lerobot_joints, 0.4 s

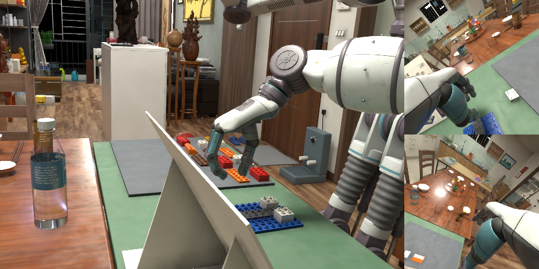R joints 74 47 -47 119 54 -101 53, 639 -187 513, 0 -1 -100, 100 0 0, 119, tips 21 -14 152, 30 130 154, 6 130 155. L joints 25 57 -44 120 19 -69 64, 551 289 111, 1 0 -100, -99 -15 -1, 32, tips 21 -31 153, 34 -84 155, 9 -83 155. Torso joints 566. Camera 779 1088 398, -19 -95 -25, -98 18 5
{"right_j1.pos": 74.3, "right_j2.pos": 46.6, "right_j3.pos": -46.5, "right_j4.pos": 119.0, "right_j5.pos": 54.1, "right_j6.pos": -101.1, "right_j7.pos": 53.2, "right_grip.pos": 100, "right_thumb_x.pos": 21.3, "right_thumb_y.pos": -13.6, "right_thumb_z.pos": 151.9, "right_index_x.pos": 30.0, "right_index_y.pos": 129.6, "right_index_z.pos": 153.6, "right_middle_x.pos": 5.7, "right_middle_y.pos": 130.3, "right_middle_z.pos": 154.5, "left_j1.pos": 25.4, "left_j2.pos": 57.3, "left_j3.pos": -44.1, "left_j4.pos": 119.8, "left_j5.pos": 19.0, "left_j6.pos": -68.9, "left_j7.pos": 63.9, "left_grip.pos": 27, "left_thumb_x.pos": 21.0, "left_thumb_y.pos": -31.5, "left_thumb_z.pos": 153.4, "left_index_x.pos": 33.9, "left_index_y.pos": -84.1, "left_index_z.pos": 155.0, "left_middle_x.pos": 8.7, "left_middle_y.pos": -83.2, "left_middle_z.pos": 154.7, "t1.pos": 565.7}

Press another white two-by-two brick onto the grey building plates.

{"right_j1.pos": 74.4, "right_j2.pos": 46.6, "right_j3.pos": -46.5, "right_j4.pos": 119.1, "right_j5.pos": 54.1, "right_j6.pos": -101.2, "right_j7.pos": 53.3, "right_grip.pos": 100, "right_thumb_x.pos": 21.2, "right_thumb_y.pos": -13.5, "right_thumb_z.pos": 151.9, "right_index_x.pos": 30.0, "right_index_y.pos": 129.5, "right_index_z.pos": 153.6, "right_middle_x.pos": 5.7, "right_middle_y.pos": 130.2, "right_middle_z.pos": 154.5, "left_j1.pos": 28.6, "left_j2.pos": 47.9, "left_j3.pos": -48.6, "left_j4.pos": 117.0, "left_j5.pos": 13.8, "left_j6.pos": -71.5, "left_j7.pos": 61.6, "left_grip.pos": 30, "left_thumb_x.pos": 21.1, "left_thumb_y.pos": -30.0, "left_thumb_z.pos": 153.4, "left_index_x.pos": 33.8, "left_index_y.pos": -85.6, "left_index_z.pos": 155.0, "left_middle_x.pos": 8.7, "left_middle_y.pos": -86.0, "left_middle_z.pos": 154.8, "t1.pos": 565.7}
